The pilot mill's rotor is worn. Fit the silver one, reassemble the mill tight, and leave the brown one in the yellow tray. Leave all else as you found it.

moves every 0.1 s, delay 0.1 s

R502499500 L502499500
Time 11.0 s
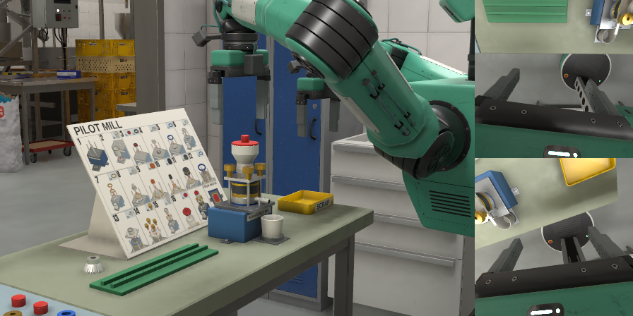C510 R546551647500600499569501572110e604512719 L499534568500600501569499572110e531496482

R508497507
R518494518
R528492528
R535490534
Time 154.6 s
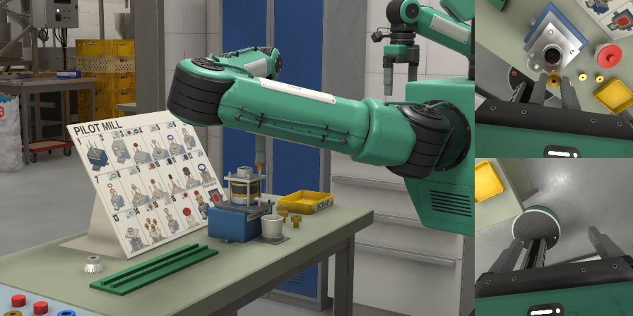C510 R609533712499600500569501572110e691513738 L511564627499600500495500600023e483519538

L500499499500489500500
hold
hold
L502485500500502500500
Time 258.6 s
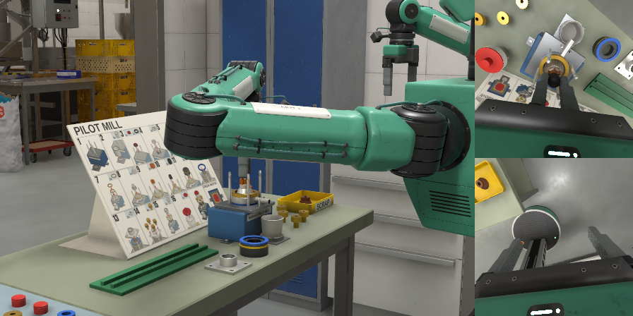C510 R608533712499600500569501572110e691513738 L502572625500600500469500405020e481533536

L502499499500558500500
L502499499500559500500e500501502
L501499499500559499500
L501499499500554499500
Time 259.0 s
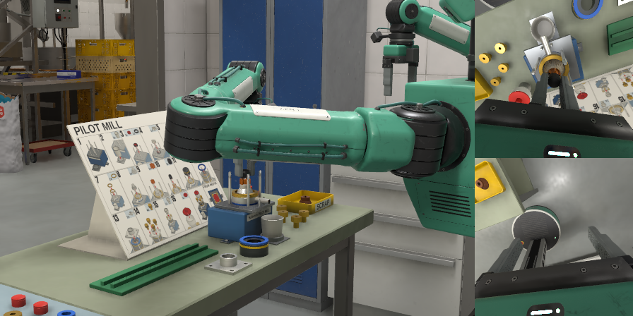C510 R609534712499600500569501572110e691513738 L502572625500600500403500474020e481535536

L501499499500534500500
hold
hold
hold
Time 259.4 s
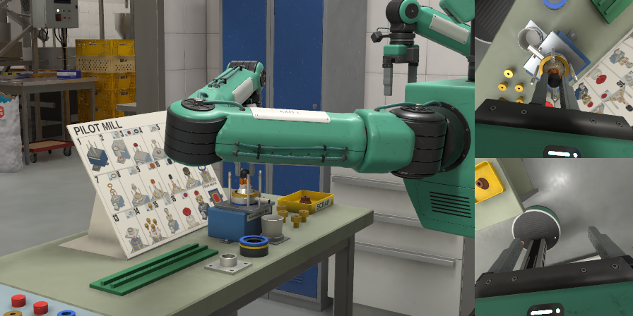C510 R609533712499600500569501572110e691513738 L502572625500600500400500504020e481536537

L501499499500476500513
L501499499500451500500e500496500
L501499499500442500500
L501499499500442500500e500496499
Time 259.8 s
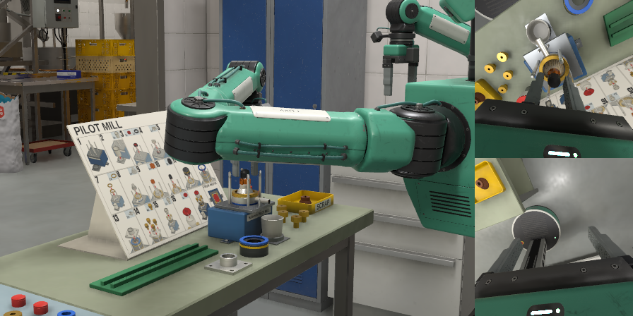C510 R609533712499600500569501572110e691513738 L502572625500600500409500458033e481535536

L501500499500442500500
L500499499500442500500e501494501
L500499499500442500500
L501499500500442500500
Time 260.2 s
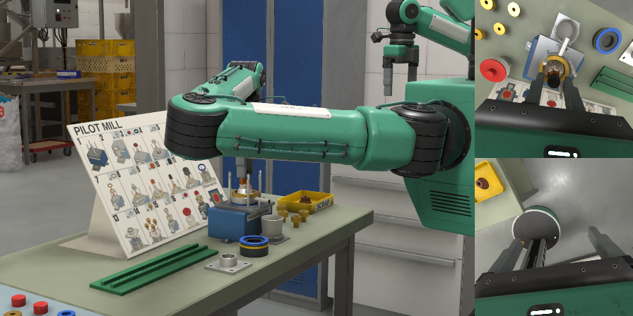C510 R609534712499600500569501572110e691513738 L502572625500600500474500404033e481533536

L501500499500442500500e500497500
L501499499500442500500
L501499499500441500500e501493501
L501499499500441500500
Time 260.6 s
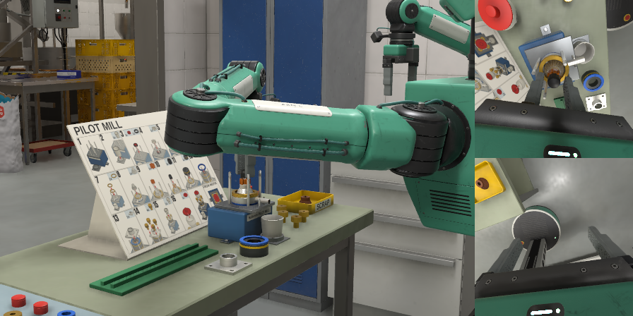C510 R609533712499600500569501572110e691513738 L502572625500600500558500418033e481532535

L501499500500442500500
L501499500500442500500
L500499499500442500500e501494502
L500499499500442500500
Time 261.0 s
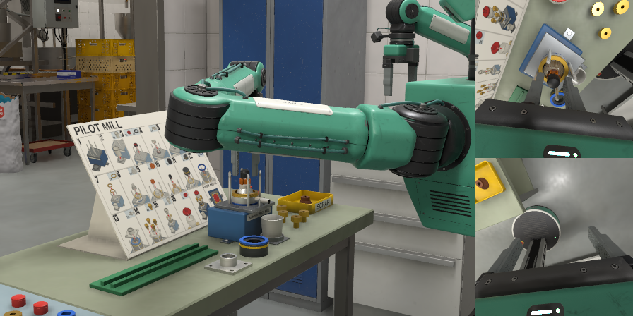C510 R609533712499600500569501572110e691513738 L502572625499600500600501493033e482530535

L501499499500442499500
L501500499500442499500e501495501
L501500499500442500500
L501499499500442500500
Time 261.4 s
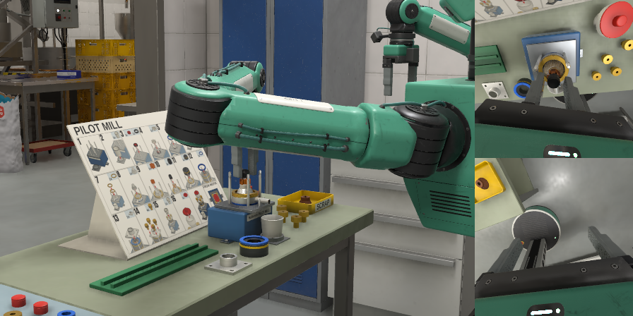C510 R609533712499600500569501572110e691513738 L502572625500600500561500579033e482527535

L501499499500442500500
L500499499500442500500e501494501
L501499500500442500500
L501499500500441500500
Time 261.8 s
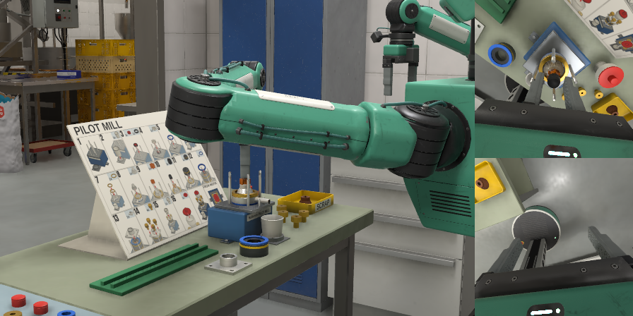C510 R608533712499600500569501572110e691513738 L502572625500600500489500599033e482526534

L501499499500442500500e501495500
L500499499500446500500
L501499499500466500500
L501500499500488500500
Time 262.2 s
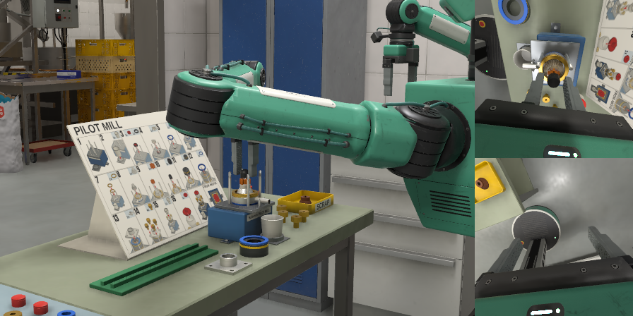C510 R609533712499600500569501572110e691513738 L502572625500600500420500560033e483524534

hold
hold
L501499499500525500467
L501499499500549500500e499503502
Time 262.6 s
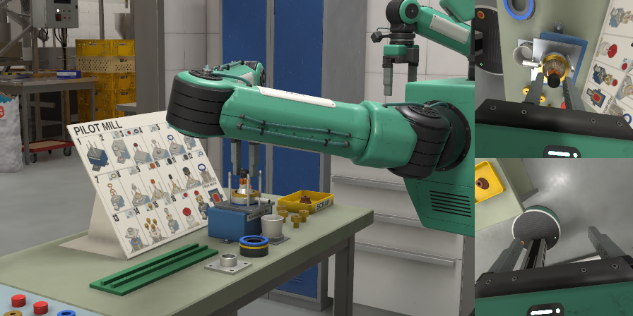C510 R609533712499600500569501572110e691513738 L502572625500600500427500568021e483524534

L501499499500557500500
L501499500501558500500
L501499500501559500500e499504502
L501499500501558500500
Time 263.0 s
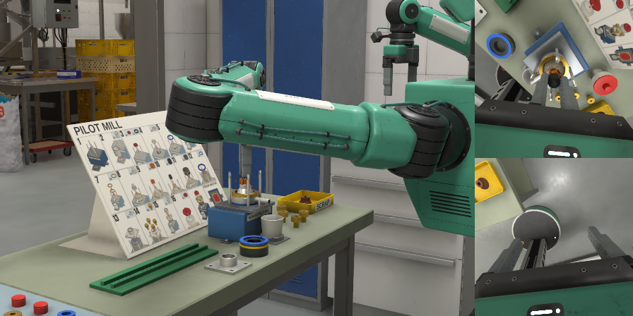C510 R608533712499600500569501572110e691513738 L502572625500600500494500600020e483526534

L501499500501558500500
L501499500501558500500e499504501
L501499500501558500500
L501499500501558500500
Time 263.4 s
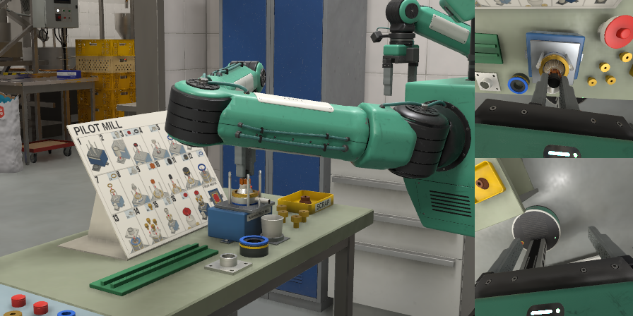C510 R608533712499600500569501572110e691513738 L502572625500600499573501568020e482527535

L501499500501558500500e499505500
L501499500501559500500
L501499500500559500500
L501499500500558500500e499504502
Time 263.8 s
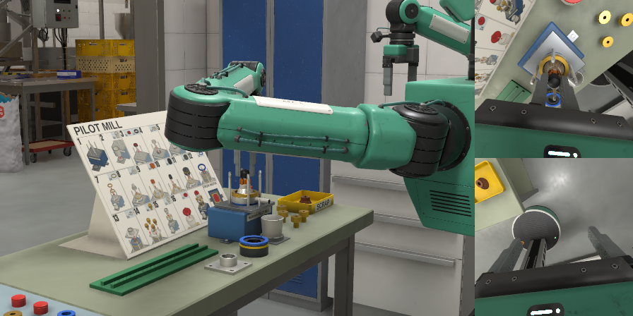C510 R608533712499600500569501572110e691513738 L502572625499600500599501487020e482529535

L501499500501558499500
L501499500500558499500
L501499500500558500500e499503502
L501499500500558500500
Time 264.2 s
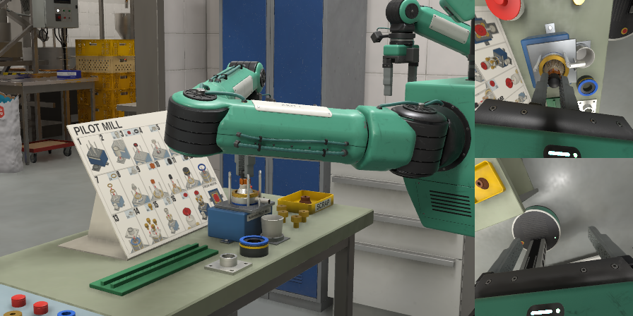C510 R609533712499600500569501572110e691513738 L502572625500600500553500415020e481532535

L501499500500558500500
L501499500500559500500e499504502
L501499500500559500500
L501499500500558500500
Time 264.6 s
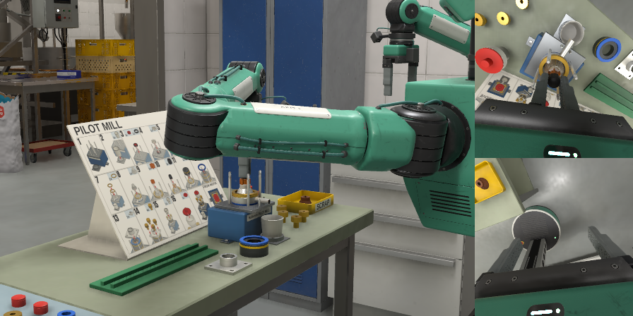C510 R609533712499600500569501572110e691513738 L502572625500600500468500405020e481533536

L501499500500558500500e499503501
L501499499500558500500
L501499499500558500500
L501499499500554500500e499504501
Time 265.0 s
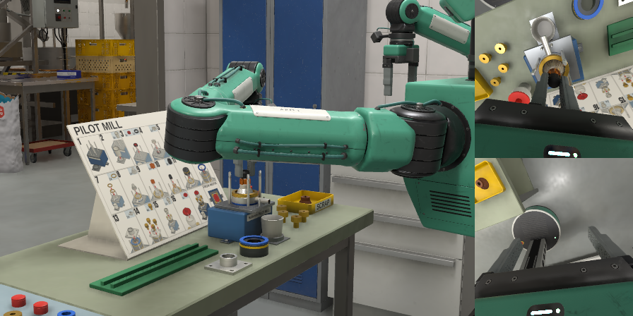C510 R609533712499600500569501572110e691513738 L502572625500600500407500464020e481535536

L501499499500534500500
L501499499500512500500
hold
hold
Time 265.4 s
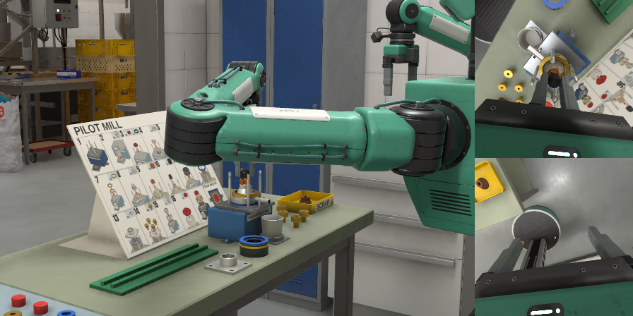C510 R609533712499600500569501572110e692512738 L502572625500600500400500504020e481536536

L501499499500476500513
L501499499500451500500e500497499
L501499499500442500500
L501499499500442500500e501494500
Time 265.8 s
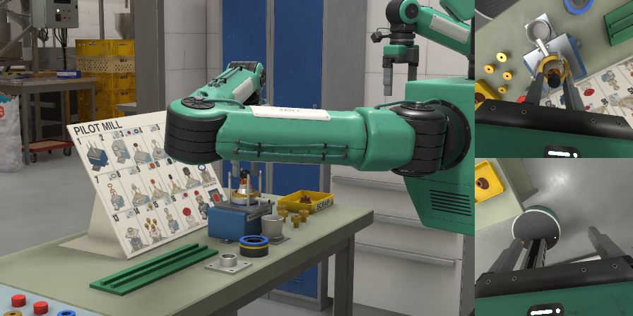C510 R609533712499600500569501572110e691513738 L502572625500600500409500458033e481535536

L501499500500442500500
L500499500500442500500
L500499499500442500500
L501499499500442500500e500495500
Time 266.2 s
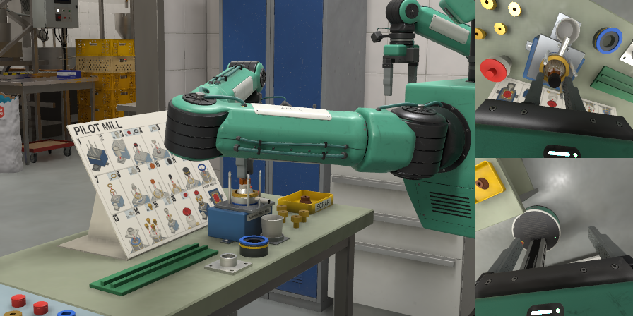C510 R609533712499600500569501572110e691513738 L502572625500600500474500403033e481533536

L501499499500442500500
L501499499500442500500
L501500499500442500500e501494501
L501499499500442500500
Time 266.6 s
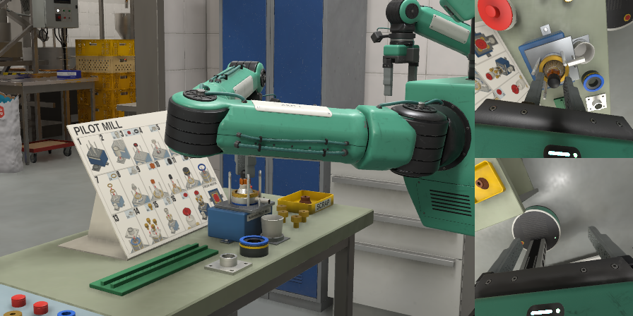C510 R609533712499600500569501572110e691513738 L502572625500600500557500418033e481532535

L501499499500441500500
L500499499500441499500
L500499500500442499500e501494501
L501499500500442500500
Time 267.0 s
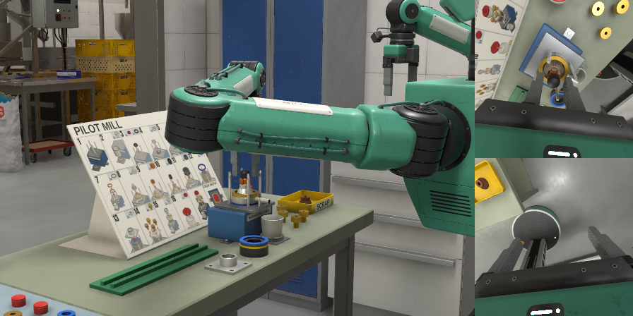C510 R609533712499600500569501572110e691513738 L502572625500600500600500493033e482530535

L501499499500442500500
L501500499500442500500
L501500499500442500500e501493501
L501499499500442500500
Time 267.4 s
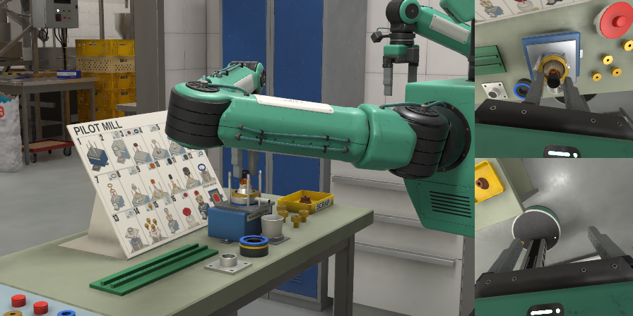C510 R609533712499600500569501572110e691513738 L502572625500600500569500572033e482528535

L501498499500442500500
L501499499500442499500
L500500499500442500500e501494502
L500500499500442500500
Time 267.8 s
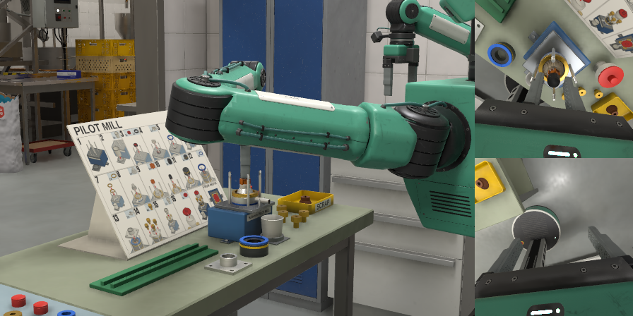C510 R609533712499600500569501572110e691513738 L502572625500600500489500599033e482526534

L501499500500442500500
L501499499500445500500
L501499499500466500500e501495501
L501499499500488500500
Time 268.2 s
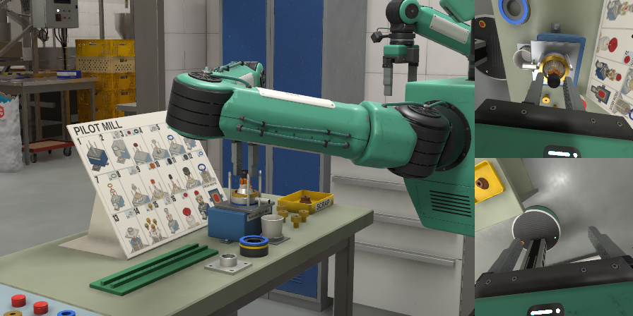C510 R609533712499600500569501572110e691513738 L502572625500600500420500560033e483524534

hold
hold
L501499500500525500467
L501499500501549500500
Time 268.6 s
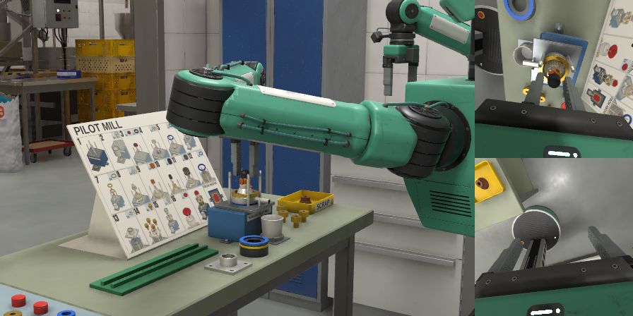C510 R609533712499600500569501572110e691513738 L502572625500600500420500560032e483523534

L500500499501558500500e499505501
L500500499500558500500
L500500499500558500500
L500500500501558500500e499505501
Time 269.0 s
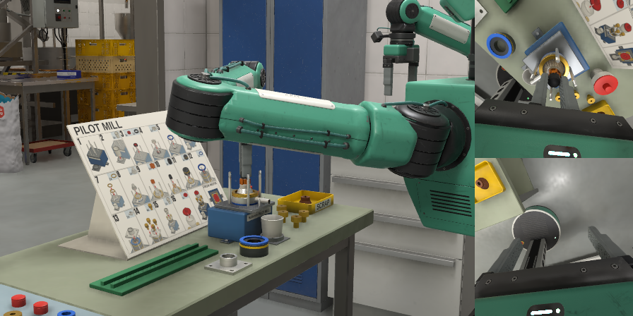C510 R609533712499600500569501572110e691513738 L502572625500600499494501600019e483525535

L500500500501558500500
L500500500501558500500
L500500500501559500500e499504501
L500500500501559500500
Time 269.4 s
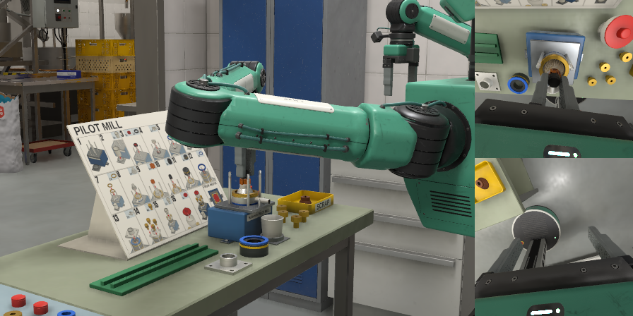C510 R609533712499600500569501572110e691513738 L502572625500600499573500568019e482528535

L500500500501558500500
L501500500501558500500e499505500
L501500500501558500500
L501500500501558500500
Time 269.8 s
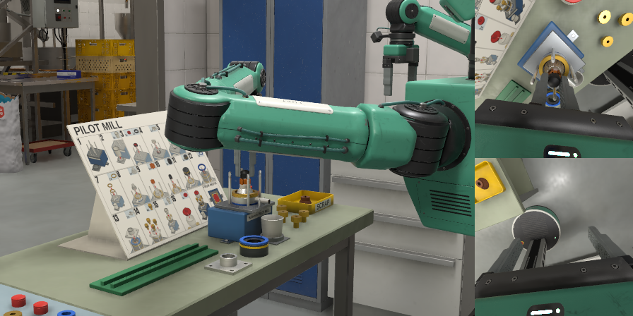C510 R608533712499600500569501572110e691513738 L502572625500600500599500487019e482529535

L501500500501558500500e500503502
L501500500500558500500
L501500500500558500500
L502499500500559499500
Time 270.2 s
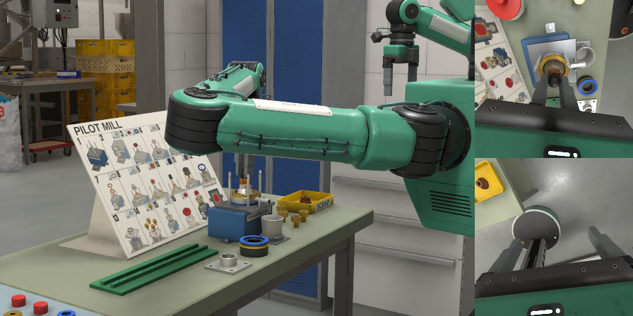C510 R609533712499600500569501572110e691513738 L502572625499600500553500415019e482531535

L502499500500559500500e499503502
L502500500500558500500
L502500500500558499500
L502500500500558499500e499504501
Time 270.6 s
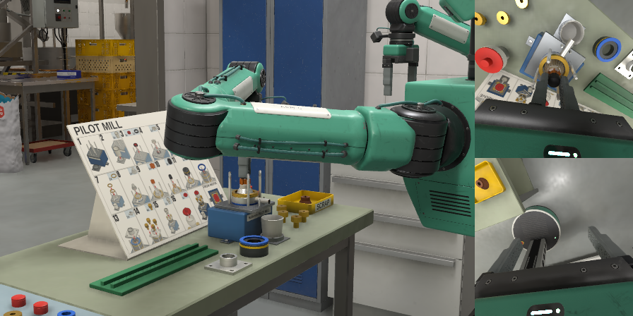C510 R608533712499600500569501572110e691513738 L502572625499600500469500405019e481533536

L502499499500558500500
L502499499500559500500
L501499499500559500500e499505501
L501499499500554500500
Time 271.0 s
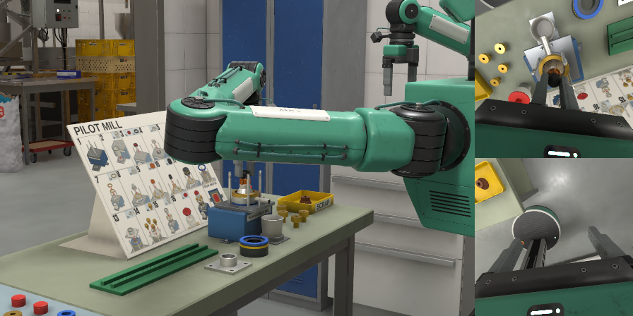C510 R608533712499600500569501572110e691513738 L502572625500600500407500464019e481535536

L501499499500533500500
L501499499500512500500
hold
hold
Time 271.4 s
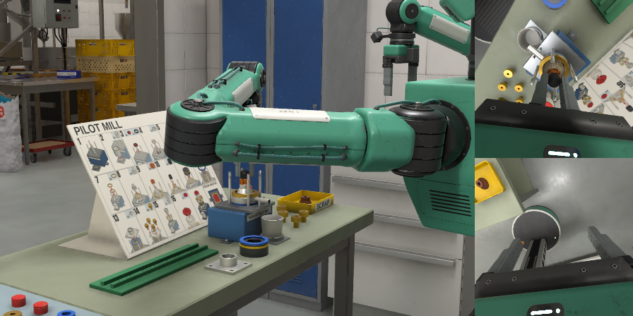C510 R609533712499600500569501572110e691513738 L502572625499600500400499504019e481536536

L501499499500477500513e500497500
L501499499500453500500
L501499499500444500500e500496499
L500500499500444500500
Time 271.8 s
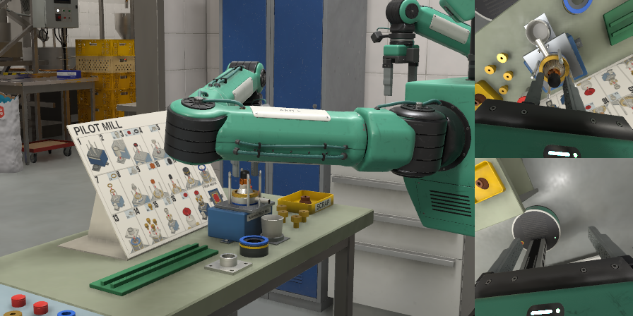C510 R609533712499600500569501572110e691513738 L502572625500600500408500460032e481535536

L500499499500444500500
L501499499500444500500e500496499
L501499499500445500500
L501500499500445500500
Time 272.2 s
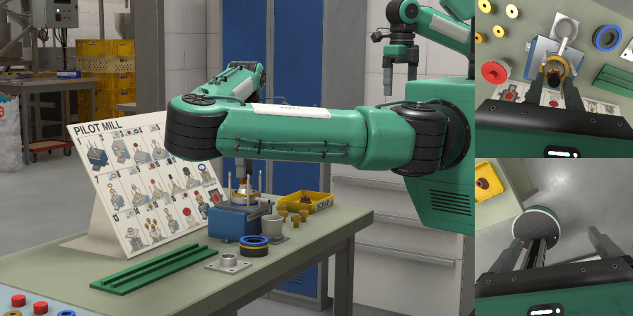C510 R608533712499600500569501572110e691512738 L502572625500600500469500405032e481534536

L501500500500444500500e501494502
L501499500500444500500
L501498499500444500500
L501499499500444500500
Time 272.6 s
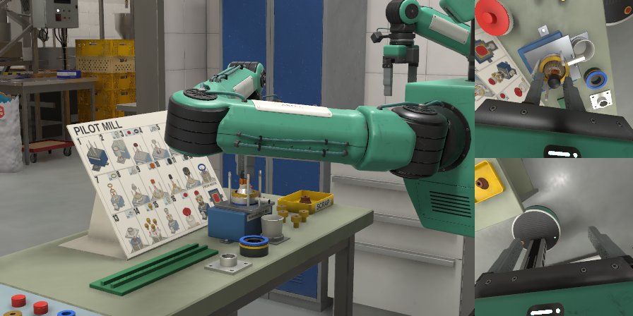C510 R609533712499600500569501572110e691513738 L502572625500600500550500413032e481532535

L500500499500444500500e500496499
L500499499500444500500
L501499499500444500500
L501500499500445499500e501495501
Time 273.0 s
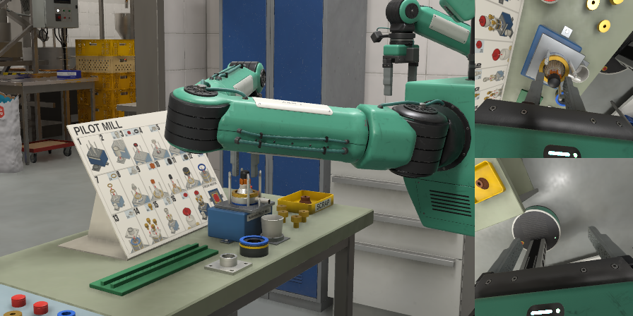C510 R609533712499600500569501572110e691513738 L502572625499600500598501480032e482530535

L501499500500445500500
L501498499500444500500
L501499499500444500500e501495501
L500500499500444500500
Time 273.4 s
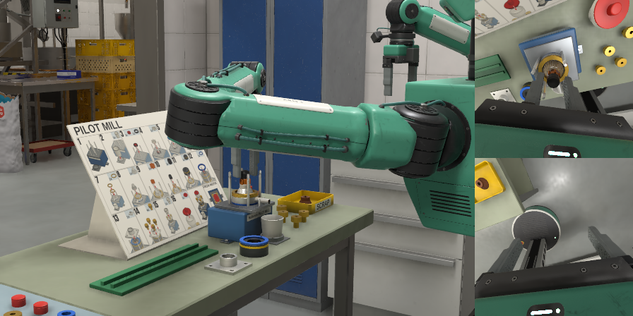C510 R609533712499600500569501572110e691513738 L502572625500600500580500560032e482528535

L501499500500444500500
L501499500500444500500
L501499499500444500500e501493501
L501499499500448500500
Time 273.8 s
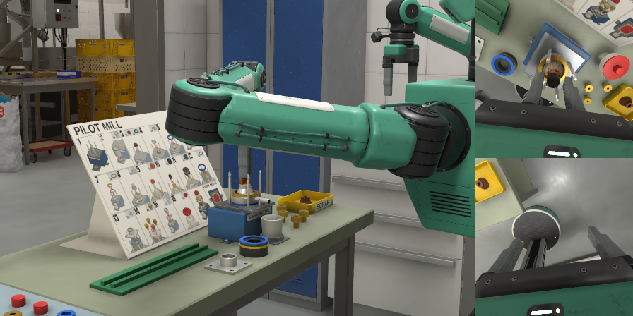C510 R609533712499600500569501572110e691513738 L502572625500600500508500600032e482527535

L501499499500468500500
L501500499500489500500
hold
hold
